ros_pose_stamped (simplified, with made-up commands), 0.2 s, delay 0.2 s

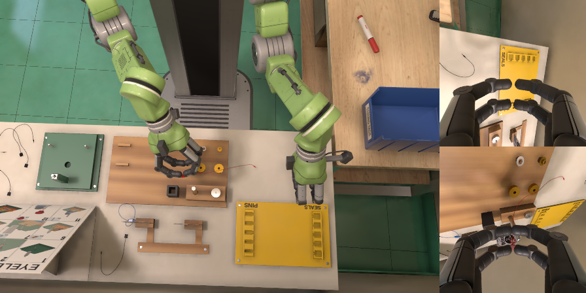R 432 -1 109, 53 31 -79, -9 95 31, 0, tips 18 -7 130, 18 6 130, -18 9 131, -18 -10 131. L 477 292 128, 44 12 -89, 89 4 45, 4, tips 18 10 129, 18 -9 129, -18 -9 129, -18 9 129. Base. Camera 595 89 976, -26 -1 -97, -3 100 0
right_pose: {position: {x: 0.4318, y: -0.0007, z: 0.1087}, orientation: {x: 0.000, y: 0.945, z: 0.163, w: 0.283}}
right_gripper: {position: 0.0000}
right_thumb: {thumb_x: 0.0184, thumb_y: -0.0073, thumb_z: 0.1299}
right_index: {index_x: 0.0184, index_y: 0.0057, index_z: 0.1302}
right_middle: {middle_x: -0.0184, middle_y: 0.0091, middle_z: 0.1310}
right_ring: {ring_x: -0.0184, ring_y: -0.0096, ring_z: 0.1310}
left_pose: {position: {x: 0.4774, y: 0.2922, z: 0.1279}, orientation: {x: 0.664, y: 0.710, z: 0.201, w: 0.122}}
left_gripper: {position: 0.0037}
left_thumb: {thumb_x: 0.0184, thumb_y: 0.0104, thumb_z: 0.1294}
left_index: {index_x: 0.0184, index_y: -0.0093, index_z: 0.1289}
left_middle: {middle_x: -0.0184, middle_y: -0.0093, middle_z: 0.1289}
left_ring: {ring_x: -0.0184, ring_y: 0.0093, ring_z: 0.1288}
base: {forward: 0.0000, left: 0.0000, turn_left: 0.000}

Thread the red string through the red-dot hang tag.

right_pose: {position: {x: 0.4319, y: -0.0004, z: 0.1084}, orientation: {x: -0.001, y: 0.945, z: 0.163, w: 0.283}}
right_thumb: {thumb_x: 0.0184, thumb_y: -0.0057, thumb_z: 0.1296}
right_index: {index_x: 0.0184, index_y: 0.0034, index_z: 0.1288}
right_middle: {middle_x: -0.0184, middle_y: 0.0042, middle_z: 0.1286}
right_ring: {ring_x: -0.0184, ring_y: -0.0047, ring_z: 0.1286}
left_pose: {position: {x: 0.4485, y: 0.2527, z: 0.1092}, orientation: {x: 0.762, y: 0.630, z: 0.132, w: 0.071}}
left_gripper: {position: 0.0065}
left_thumb: {thumb_x: 0.0184, thumb_y: 0.0109, thumb_z: 0.1303}
left_index: {index_x: 0.0184, index_y: -0.0114, index_z: 0.1308}
left_middle: {middle_x: -0.0184, middle_y: -0.0114, middle_z: 0.1308}
left_ring: {ring_x: -0.0184, ring_y: 0.0113, ring_z: 0.1308}
